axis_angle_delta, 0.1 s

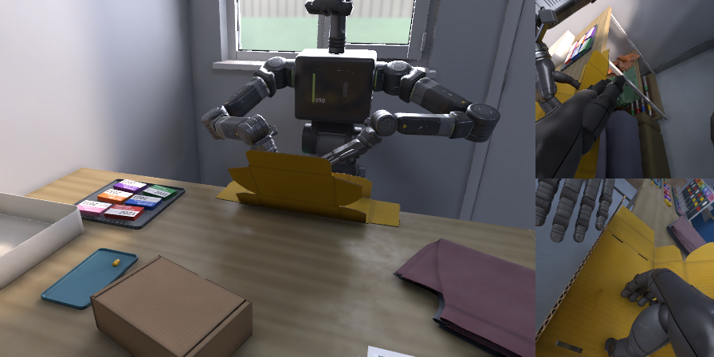R 512 -61 817, 1 0 -100, 14 99 0, 63, tips 15 8 124, 21 85 126, 4 86 125, -12 86 122, -28 88 109. L 348 75 826, 3 -7 -100, -27 96 -7, 29, tips 56 -104 74, 27 -143 97, 5 -153 101, -18 -143 100, -39 -124 84. Base. Camera 1518 174 1321, -88 -26 -40, -28 96 0

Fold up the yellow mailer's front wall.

right position: -0.2 -0.1 -1.8; rotation: -0.97 0.25 -0.03 2.9; gripper: 7.0; thumb: 0.0 0.0 0.0; index: 0.0 1.0 -0.1; middle: -0.1 0.4 0.1; ring: 0.0 0.0 0.0; little: 0.0 0.0 0.0
left position: -2.4 5.2 0.9; rotation: 0.68 0.38 0.63 4.7; thumb: 0.0 0.0 0.0; index: 0.0 0.1 0.1; ring: 0.0 -0.2 -0.3; little: 0.0 0.2 0.2
base: 0.0 0.0 0.0
